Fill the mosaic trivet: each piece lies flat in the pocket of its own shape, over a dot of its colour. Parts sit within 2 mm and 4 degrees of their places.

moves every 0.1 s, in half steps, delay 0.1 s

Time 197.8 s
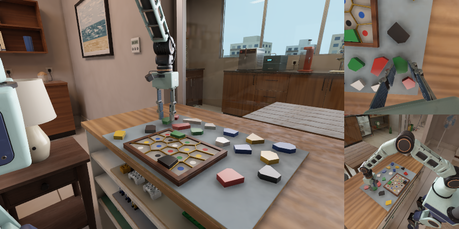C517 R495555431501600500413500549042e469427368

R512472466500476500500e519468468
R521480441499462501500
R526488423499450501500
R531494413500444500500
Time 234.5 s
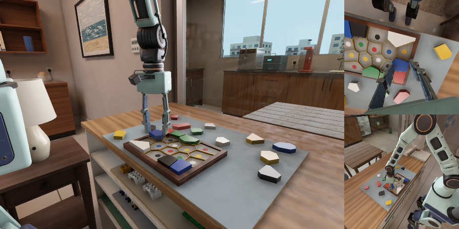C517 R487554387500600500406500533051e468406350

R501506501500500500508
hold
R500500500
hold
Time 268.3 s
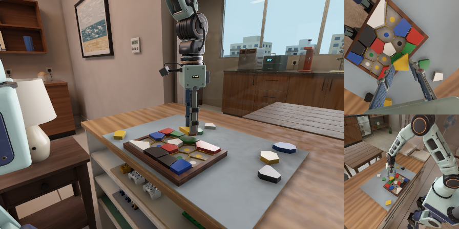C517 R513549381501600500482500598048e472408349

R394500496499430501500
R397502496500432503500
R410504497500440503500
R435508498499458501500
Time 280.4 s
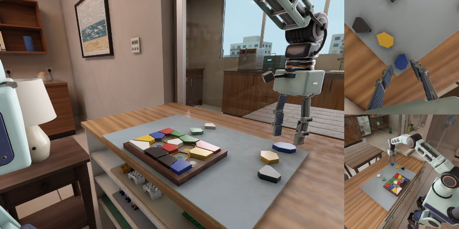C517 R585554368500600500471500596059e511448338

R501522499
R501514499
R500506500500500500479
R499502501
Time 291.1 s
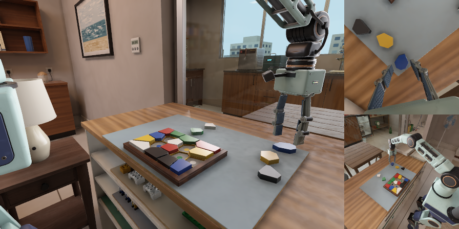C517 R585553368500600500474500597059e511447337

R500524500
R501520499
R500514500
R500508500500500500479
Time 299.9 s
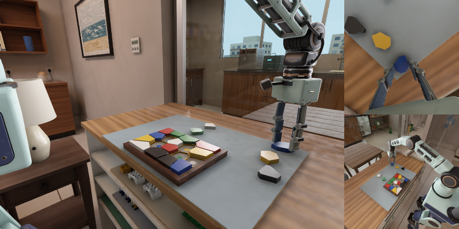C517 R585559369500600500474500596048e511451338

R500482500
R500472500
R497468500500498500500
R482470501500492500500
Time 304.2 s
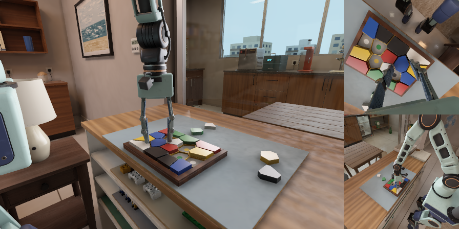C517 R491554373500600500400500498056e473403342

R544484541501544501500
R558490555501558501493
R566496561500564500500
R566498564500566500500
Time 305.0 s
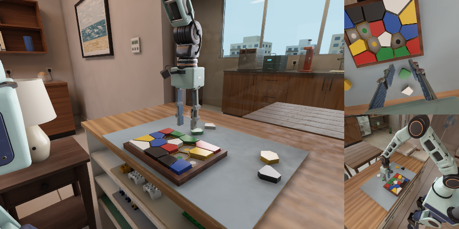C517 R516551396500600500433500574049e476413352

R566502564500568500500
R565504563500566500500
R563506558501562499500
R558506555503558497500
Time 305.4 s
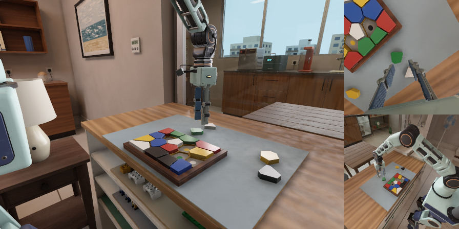C517 R532552411499600499484501599049e480430363

R540506539501540499500
R523504522501522499500
R511502509501510499500
hold
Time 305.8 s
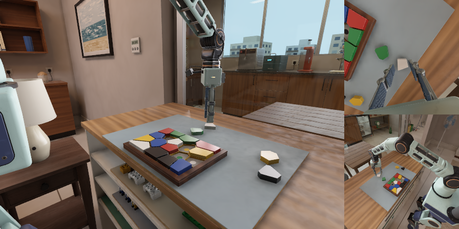C517 R538553417500600500504500600049e481437366

hold
hold
hold
R501510499
R503522500
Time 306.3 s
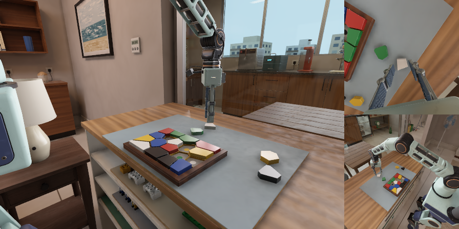C517 R538553417500600500505500600049e482438366

R503528500
R501524499
R500516500
R500508500501498499479
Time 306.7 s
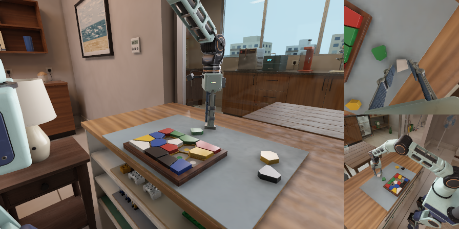C517 R538558417500600500504500600049e483441367

hold
R499500501500500500500
R500500503
hold
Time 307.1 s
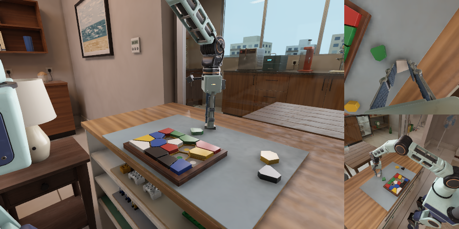C517 R538559417500600500504500600038e483441367

hold
hold
R500492500
R500482500
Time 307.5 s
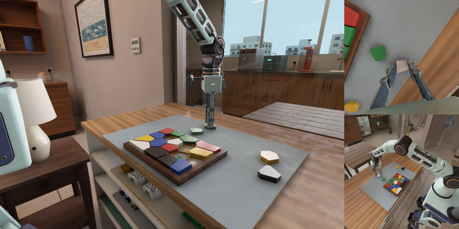C517 R538559417500600500504500600037e483441367

R500472500
R499468499
R495468486499494499500
R488474467497486500500
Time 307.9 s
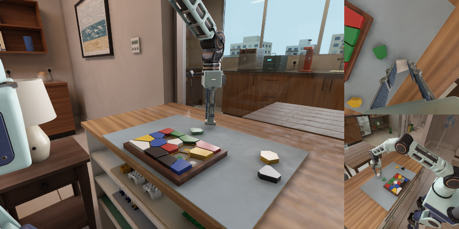C517 R538554417500600500504500600037e482438366

R480480444499478501500
R477488426499470501500
R471494417500466500500
R471498414500466500500
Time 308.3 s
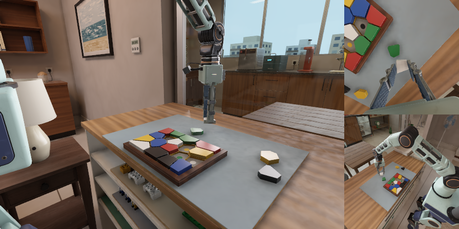C517 R534550406501600500488500599037e480426361

R470500413499466501500
R473500416499466501500
R470500416499464501500
R470500416499466501500
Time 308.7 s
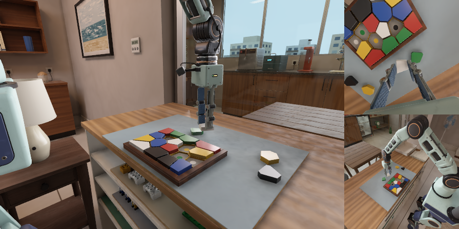C517 R528549387501600500462500593037e480414350

R471500414499466501500
R471500417499466501500
R470500416497466500500
R471500417497466500500
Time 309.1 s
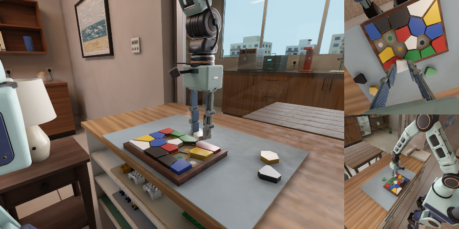C517 R521549369501600500439500579037e480406339

R474502420499468501500
R477506429499472501500
R482508449500478500500
R489508471500488500500
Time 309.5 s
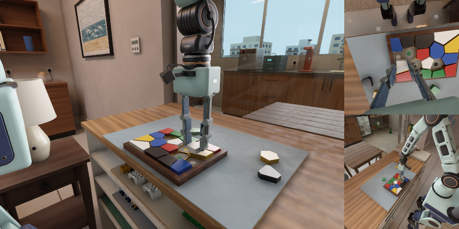C517 R515550351501600500422501562037e481401329

R496506487499494501500
R499504496
hold
hold
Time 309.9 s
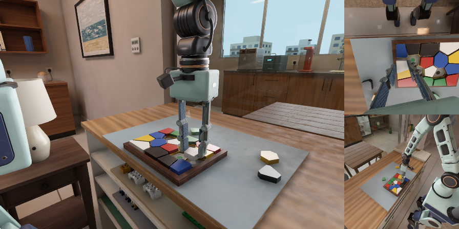C517 R513551348500600500418500557037e482401327

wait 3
R501506501500502500500
R501510501500504500500
R500514500
R499518499
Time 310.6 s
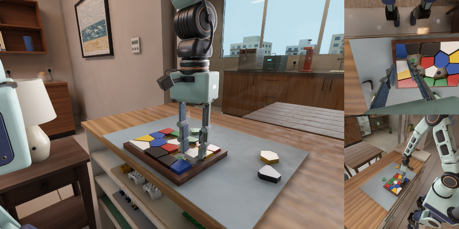C517 R513553348500600500419500559037e483403329

R500516500
R500512500500500500510
R500506500500500500508
hold
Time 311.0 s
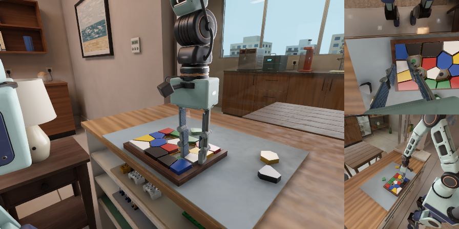C517 R513556348500600500419500559040e485404330

hold
hold
hold
R500492500
R501482499
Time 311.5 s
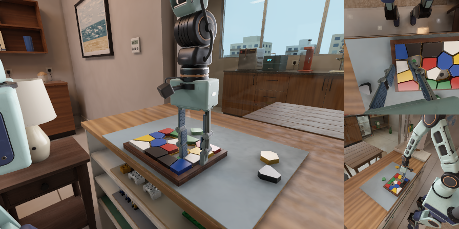C517 R513556348500600500419500559046e485404330

R517480495500504500500
R534482490500506500506
R557488485500510500500
R576494481500514500500
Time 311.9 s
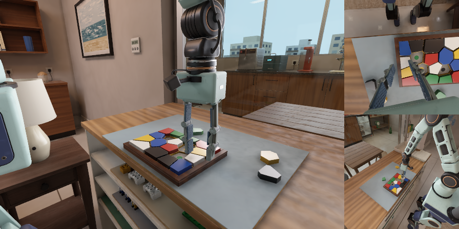C517 R521551345500600500422500563052e485403326

R586498477500516500500
R591500477501518499500
R590502476501516499500
R588504477499516499500
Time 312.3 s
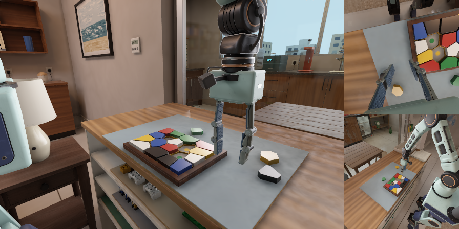C517 R537551341500600500429500571052e491407323

R584506478499516499500
R576508481501514499500
R553506486501510499500
R531502492
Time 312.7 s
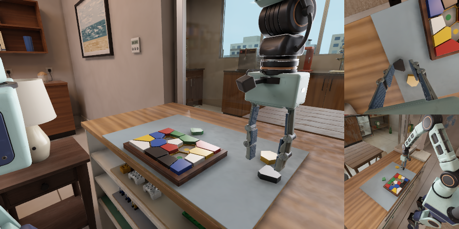C517 R555553336500600501438500578052e501415320

R513502496499502499500
hold
R500500500
hold
hold
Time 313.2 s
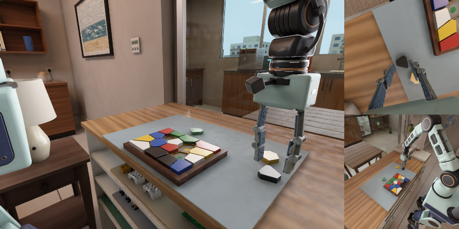C517 R557553335500600500439500579052e501416320

hold
R500510500
R501520501
R501524501
R499522501
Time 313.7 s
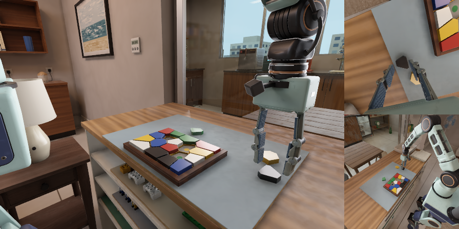C517 R557555335501600500439500579052e502417320

R500514500
R500508500500500500479
hold
R499500501
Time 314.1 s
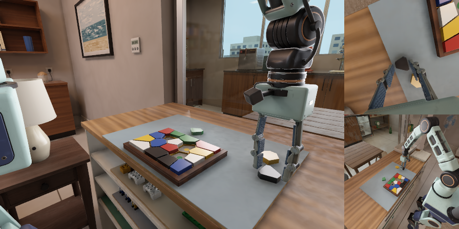C517 R557559336500600500439500579049e504420321

hold
hold
hold
R500492500
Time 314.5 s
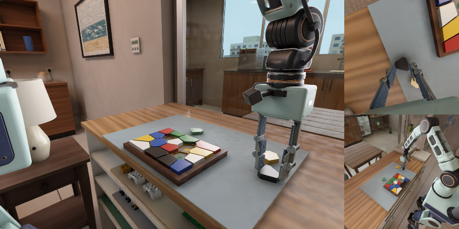C517 R557559336500600500439500579040e503420321

R500482500
R500472500
R497468503
R484468512500508500500
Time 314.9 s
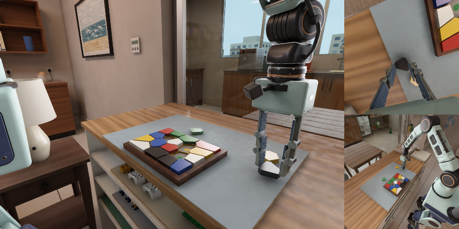C517 R557555336501600500439500579040e502417320

R467474523500520500500
R448480541500534500500
R429488553500546500500
R418494561499552501500
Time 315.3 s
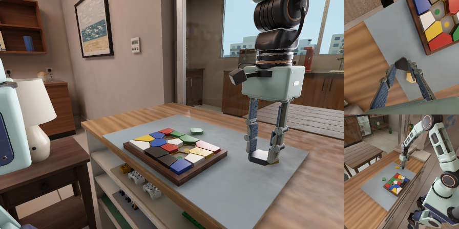C517 R550549341501600500451500587040e496411324

R416498563500554503500
R419500563501554501500
R418502561500554500500
R416500563500554500500
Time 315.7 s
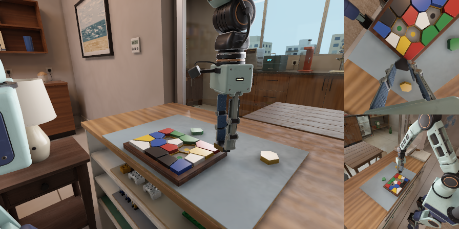C517 R532549355501600500489500599040e484407336

R418500564501554501500
R416500563500554503500
R418500561500552503500
R423502559500550500500
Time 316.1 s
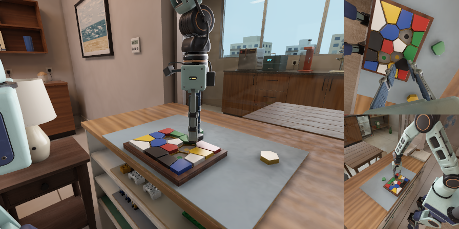C517 R514549369500600500530500596040e471405347

R432506553500546500500
R448508538500534500500
R471508522500518500500
R488506508501508501500
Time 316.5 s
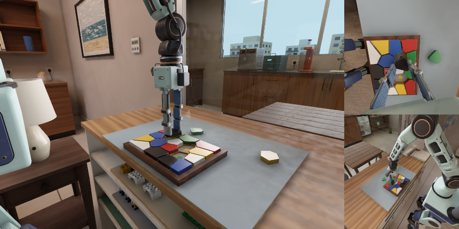C517 R499550381500600499560501580040e458406356

R499504501
R500502500
hold
hold
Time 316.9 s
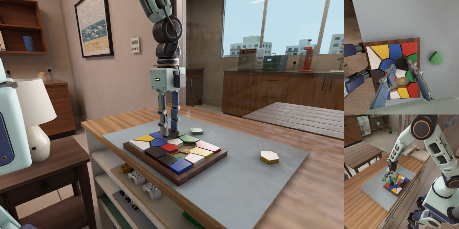C517 R498551381500600500561500579040e459406356

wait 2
R500504500500502500500
R500508500
R500512503500502500500
R499514501
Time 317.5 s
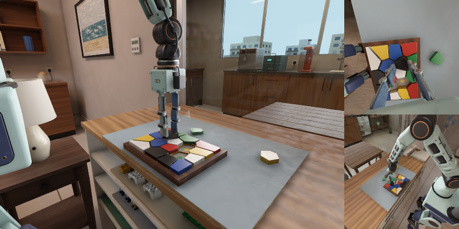C517 R498552381500600500562500578040e459407356

R500512500
R501508499500500500510
R500502500500500500508
R500500500
